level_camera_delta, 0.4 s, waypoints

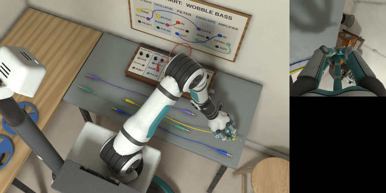R 354 1466 583, 60 70 -38, 16 -58 -80, 3, tips 0 -12 146, 7 -4 144, 5 6 144, -5 7 144, -16 3 146. Base. Camera 2347, -3 88 48, 100 3 0

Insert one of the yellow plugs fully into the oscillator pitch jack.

R501495500500500500497t500516490i485507489m490487489r510487489l524498486 B500500500
